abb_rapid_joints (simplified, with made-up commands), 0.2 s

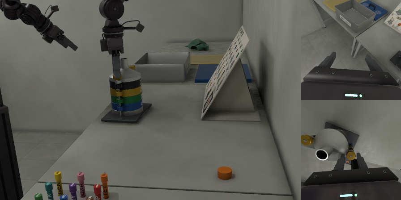R joints 66 57 -102 129 -72 -30 12, 277 -188 170, 0 0 -100, -56 -83 0, 36. L joints -17 87 -46 134 21 -37 -115, 375 257 211, 70 -12 -70, -17 -99 0, 95. Torso joints 905. Base. Camera -447 -1127 438, 65 70 -30, 72 -69 -5
T_ROB_R: MoveAbsJ [66.3,57.1,-101.8,129.2,-72.0,-29.9,12.4], v10, fine, tool0;
T_ROB_R: g_MoveTo 36.2;
T_ROB_L: MoveAbsJ [-16.7,86.7,-45.7,134.2,21.3,-36.6,-114.6], v10, fine, tool0;
T_ROB_L: g_MoveTo 94.5;
Set_torso [904.9];
Set_base [0.0,0.0,0.0];

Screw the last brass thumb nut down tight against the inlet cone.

T_ROB_R: MoveAbsJ [69.1,56.5,-104.4,129.3,-71.2,-28.9,-12.8], v60, fine, tool0;
T_ROB_L: MoveAbsJ [-16.6,87.0,-45.6,134.4,21.2,-36.7,-114.3], v10, fine, tool0;
Set_torso [903.6];
Set_base [0.0,-0.1,0.0];
